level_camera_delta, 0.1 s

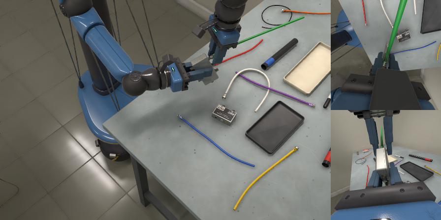R 115 757 666, 95 7 31, 31 -4 -95, 24. L 139 712 676, -9 100 1, 34 4 -94, 21. Base. Camera 932, -1 83 56, 100 1 0

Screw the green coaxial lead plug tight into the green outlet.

R500499500500500500477 L500500500500500500479 B500500500
